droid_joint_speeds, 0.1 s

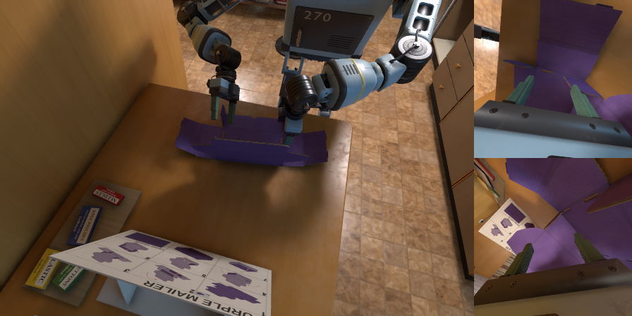R joints 35 58 -31 127 15 -53 -9, 516 -292 874, 82 13 -55, -55 44 -71, 81. L joints 104 -5 -90 58 92 -89 -20, 503 -70 860, -21 -3 -98, 97 13 -21, 73. Torso joints 424. Base. Camera 1112 -96 1544, -55 -13 -82, -25 97 1

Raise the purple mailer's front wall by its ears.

[-0.71, -0.01, 0.61, 0.29, 0.00, 0.01, 1.04, 0.27, -0.04, 0.03, -0.01, 0.17, -0.03, 0.03, 0.14, 0.33, 0.000, 0.000, 0.000, 0.00]
